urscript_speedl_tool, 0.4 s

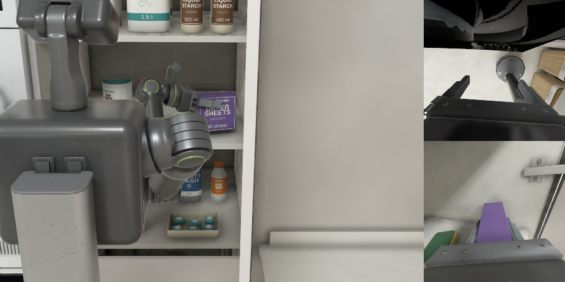R 11 444 1546, 93 23 29, 29 0 -96, 49. L -606 480 1257, 0 100 0, 100 0 1, 110. Camera 1788, 0 35 94, 100 -1 0

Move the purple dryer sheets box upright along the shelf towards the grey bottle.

speedl(in_tool([-0.033, -0.001, 0.038, 0.09, 0.00, -0.03]), a=5) # right
rq_move(145) # right
speedl(in_tool([0.000, -0.001, 0.000, 0.00, 0.00, 0.00]), a=5) # left
rq_move(0) # left
